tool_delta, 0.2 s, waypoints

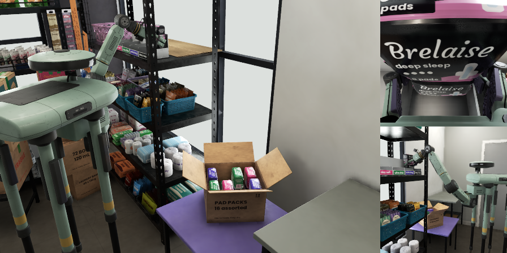R -189 270 1863, 71 52 47, 55 0 -83, 86. Base. Camera 1641, -1 40 92, 100 2 0

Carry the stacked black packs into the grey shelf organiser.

R500500500500499500499 B500500500
